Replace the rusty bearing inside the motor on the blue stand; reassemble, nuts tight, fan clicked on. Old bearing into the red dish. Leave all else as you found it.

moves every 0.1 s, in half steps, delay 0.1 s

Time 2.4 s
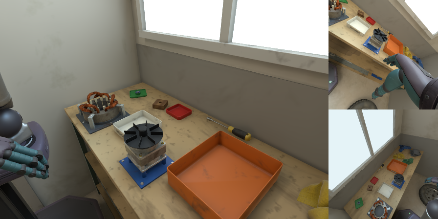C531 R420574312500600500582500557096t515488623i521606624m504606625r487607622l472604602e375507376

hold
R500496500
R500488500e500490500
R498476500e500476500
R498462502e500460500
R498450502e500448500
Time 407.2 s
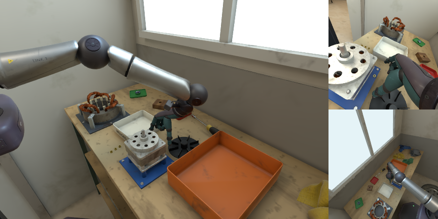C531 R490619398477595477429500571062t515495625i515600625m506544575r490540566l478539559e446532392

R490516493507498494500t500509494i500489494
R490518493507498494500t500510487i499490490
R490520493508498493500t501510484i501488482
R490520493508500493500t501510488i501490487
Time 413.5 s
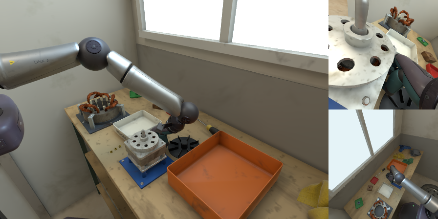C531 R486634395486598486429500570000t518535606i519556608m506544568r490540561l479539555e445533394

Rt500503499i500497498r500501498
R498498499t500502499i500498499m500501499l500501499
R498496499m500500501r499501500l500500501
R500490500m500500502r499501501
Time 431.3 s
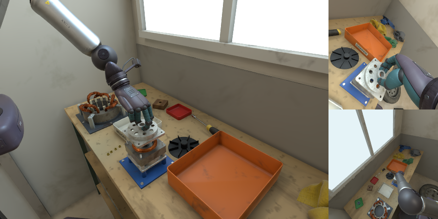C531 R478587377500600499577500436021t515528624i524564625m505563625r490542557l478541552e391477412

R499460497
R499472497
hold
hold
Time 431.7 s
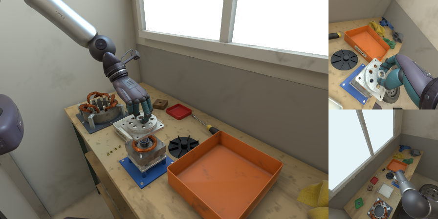C531 R478581377500600500577500436021t515528624i524564625m505563625r490542557l478541552e388473410

hold
hold
R515480491
R534466483
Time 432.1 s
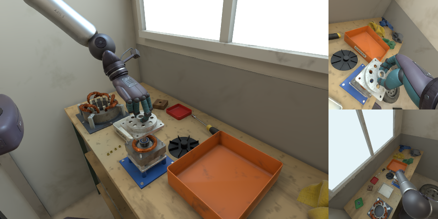C531 R478580376500600499577500436021t515528624i524564625m505563625r490542557l478541552e388473409

R576464464
R613476444
R644488429
R661496422
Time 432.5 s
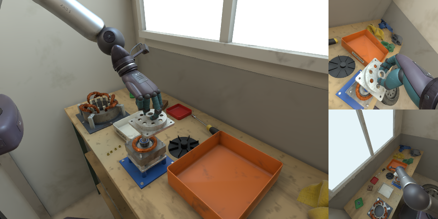C531 R489576372500600499577500436021t515528624i524564625m505563625r490542557l478541552e394472406

R664498419
R660504419503500499500
R646522426
R626544436
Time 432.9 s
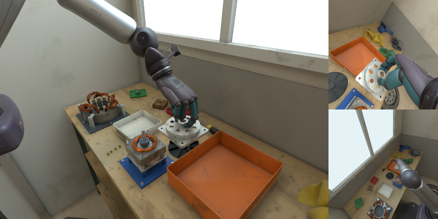C531 R510576362499600499577500436021t515528624i524564625m505563625r490542557l478541552e414478397

R594568453
R565582468
R536588483
R517586492
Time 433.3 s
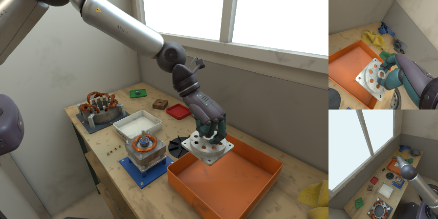C531 R528586353499600500577501436021t515528624i524564625m505563625r490542557l478541552e430488390

R506582496
R501578498
R498578499
R498578499
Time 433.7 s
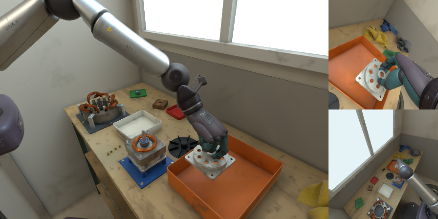C531 R530597352500600500577500436021t515528624i524564625m505563625r490542557l478541552e436497390

R498576499
R498576499
R496574498
R496570500
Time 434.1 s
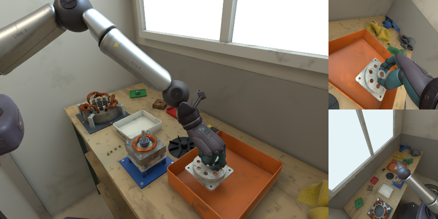C531 R530611352500600500577500436021t515528624i524564625m505563625r490542557l478541552e440504391

R497562501
R497552501
R498534499
hold
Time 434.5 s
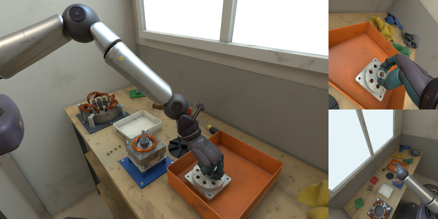C531 R530620352500600500577500436021t515528624i524564625m505563625r490542557l478541552e442512392

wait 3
R498498499
hold
R496498500
hold
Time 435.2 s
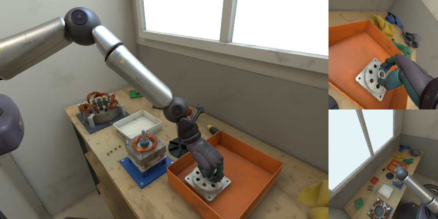C531 R530622352500600500577500436021t515528624i524564625m505563625r490542557l478541552e443514392

hold
Rm500491497r500501499l500501499
hold
hold
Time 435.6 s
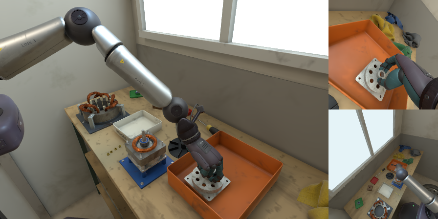C531 R530622352500600500577500436021t515528624i524564625m505563625r490542556l478541551e443514392

R498498499
R498502499
R498504499
R498506499
R498506499
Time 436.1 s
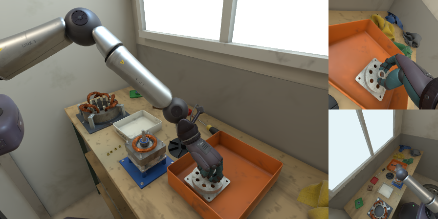C531 R530623352500600500577500436021t515528624i524564626m506563625r490543556l478542551e443514392

R498506499
R498506499
R498508499
R497508501
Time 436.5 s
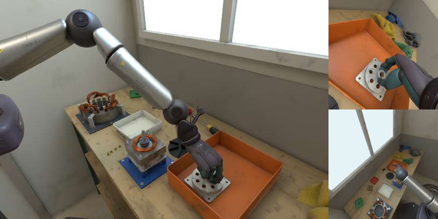C531 R530624352500600500577500436021t515528624i524564625m505563625r490543556l478542551e443515392

R498498499
hold
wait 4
Rt502516495i499491497m500494497
Rt501505499i500497499m500498499
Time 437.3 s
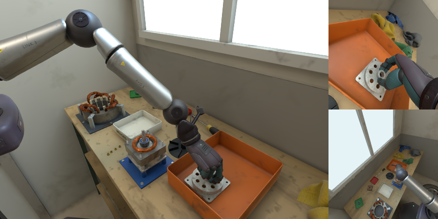C531 R530624352500600500577500436022t515528624i524565625m505564625r490543556l478542551e443515392

Rt500499500i500501500m500501500
Rt500497500i500503500m500503500
Rt500495500i499505500m500506500
Rt500490500i499511500m500512500r500499502l500499501
Rt500492500i500508500m500510500r500498506l500498503
Rt500496500m501505500r500499505l501498506
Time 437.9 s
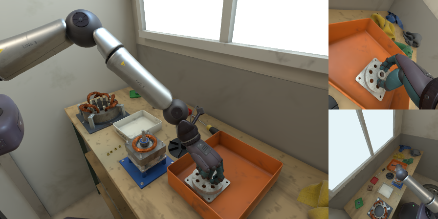C531 R530624352500600500577500436034t515522624i523571625m506570625r490543556l478542551e443515392

Rr500499503l501499503
Rr500498504l501498503
Rl501499503
Rl501499503
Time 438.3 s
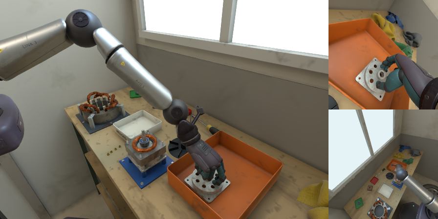C531 R530624352500600500577500436043t515518624i524575625m506575625r490540562l479540556e443515392

R497492501r500500502
R497468501r500501501l500500501
R497436501r500501501l500500501
R498394499r500501501
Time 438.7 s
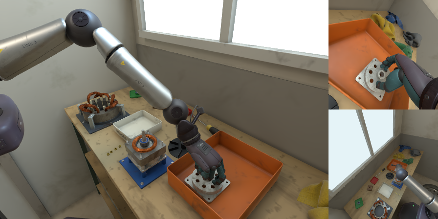C531 R530623352500600500577500436043t515518624i524575625m506575625r490539565l479539559e443515392

R496362500500498500500
R482342505500488500500
R463340514500472500500
R425366530499442502500
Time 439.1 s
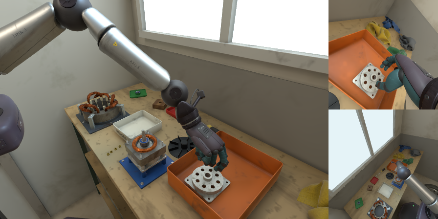C531 R529606353500600500578500437043t515518624i524576625m506575625r490540566l479539559e438501391

R394400544499416502500
R377440554499402502500
R372468558500396500500
R379484559501398498500
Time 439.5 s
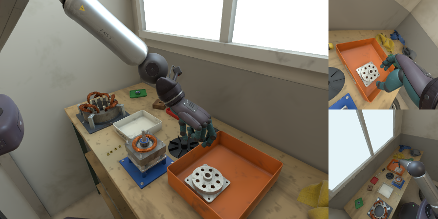C531 R517589358499600500594501467043t515518624i524576625m506575625r490540566l479539559e426477377

R384490557501402498500
R389490555501406498500
R389492555503406499500
R385494555503402499500
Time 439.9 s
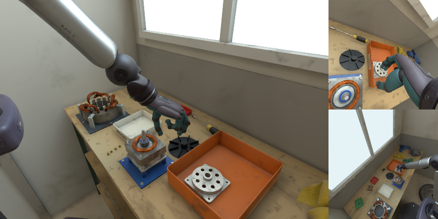C531 R499587366499600499598501517043t515518624i524576625m506575625r490540566l479539559e419466349

R386496553503404499500e468540310
R407506541503420497500e483548349
R434516529503444497500e499548396
R463520518504468500500e508538438
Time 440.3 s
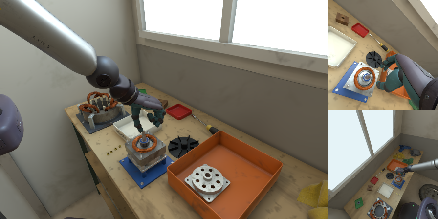C531 R482587374500600498579501562043t515518624i524576625m506575625r490540566l479539559e414469323

hold
hold
hold
hold
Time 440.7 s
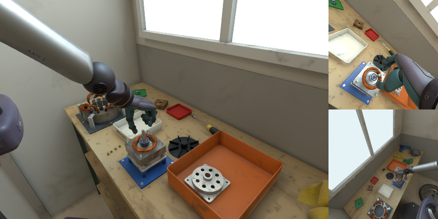C531 R477590376500600500569500572043t515518624i524576625m506575625r490540566l479539559e415473315

hold
R498514499t500505500i500495500m500495500
R497528497
R497540497t500505500i500495500m500495500
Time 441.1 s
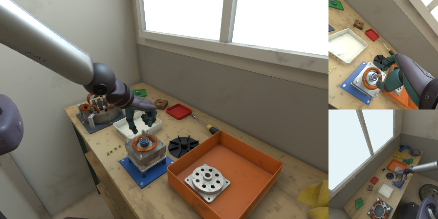C531 R477591376500600500569500572038t515520625i524573625m506573625r490540566l479539559e415474315

R499542497t500505500i500495500m500495500
R499540497t500504500i500496500
R498532499i500498500m500499500
R496528498t501510498i499495499m500495499r500500498l500501499
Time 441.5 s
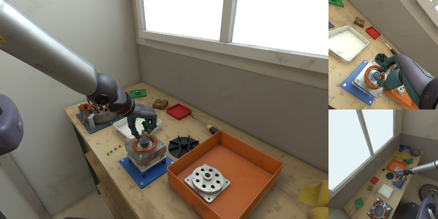C531 R478597376500600500569500572027t515526625i524567625m506567625r490540566l479539559e419477314

R496522498t500504499i500498499m500498499r500500499l500501500
R498514499t500499500i500499500m500499500r500500501
Ri500502501m500502501r500500501l500500501
R497502501t500497501r500500501
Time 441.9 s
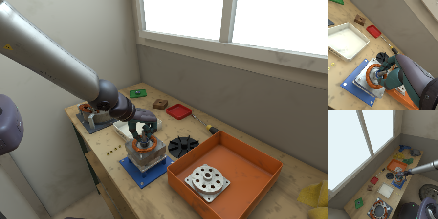C531 R477600376500600500569500572021t515529624i524565625m506565625r490540566l479540559e422480315

hold
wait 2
Rt500506500i500494500m500494500
hold
Rt500506500i500494500m500494500
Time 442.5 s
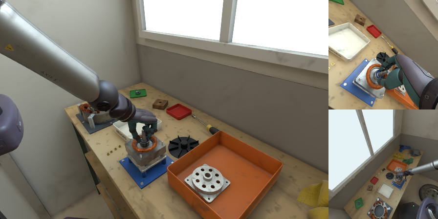C531 R477601376500600500569500572019t515530625i523564626m507564626r490540566l479539560e422480315

Rt500505500i500493500m500494500
Rt500505500i500493500m500494500
Rt500505500i500499499m500499499
Rt500505498i499495498m500497498
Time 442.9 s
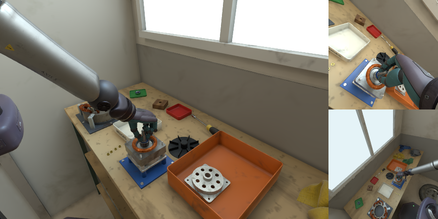C531 R477600376500600500569500572009t515535625i524558627m507558626r490540566l479539560e422480315

Rt501514494i498491496m499492496r500500498l500500498
Rt502522490i498486495m499487494r500500497l501500497
Rt503524490i497485495m499487494
Rt503524490r500500497l501501497
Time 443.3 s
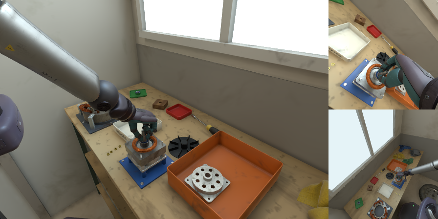C531 R477601376500600500569500572006t515537624i524557625m506557625r490540564l479539558e422480315

Ri497487495r500500497
Rl500500498
Rr500500497l500500498
hold
Rr500501497l500501498
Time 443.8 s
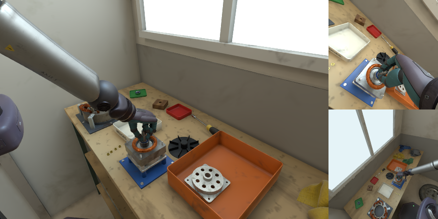C531 R477601376500600500569500572005t515537624i525556626m506557625r490540560l479540554e422480315

hold
hold
Rr500501498l500501498
hold
hold
Rt504524490r499502499
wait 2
R498496499
R498492499
R498488499
R498482499
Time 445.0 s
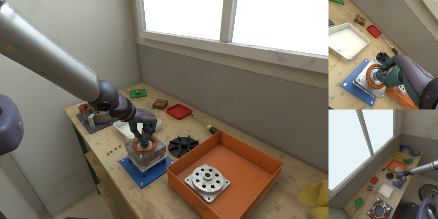C531 R477601376500600500569500572005t515537624i525556626m506557625r490543556l478542551e422480315

R498476499
R497472501
R497470501
R498462499
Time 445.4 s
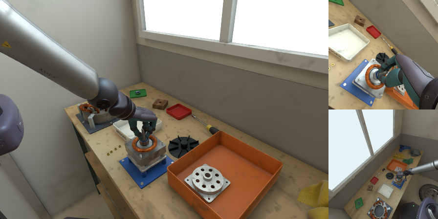C531 R477599376500600500569500572005t515537624i525556626m506557625r490543556l478542551e421479314

R498458499
R496456498
R496456500
R497454501
